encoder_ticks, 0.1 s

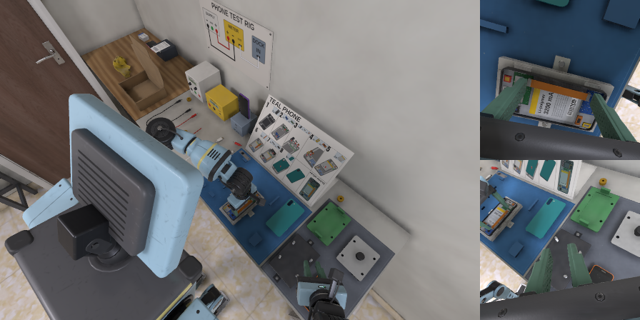R joints 88 110 -65 137 -75 43 -9, 370 -370 208, 58 40 -71, 57 -82 0, 22. L joints 115 4 -107 90 -84 71 -13, 435 -55 48, 0 -5 -100, -99 12 0, 89. Torso joints 461. Base. Camera 191 -296 945, 38 37 -85, 64 -77 -5
3053,3305,1310,3610,1197,2541,1940,22,3358,2096,833,3075,1094,2851,1902,89,461,0,0,2048

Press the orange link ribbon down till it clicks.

3053,3305,1310,3611,1196,2541,1941,22,3351,2126,840,3103,1080,2812,1988,49,461,0,0,2048
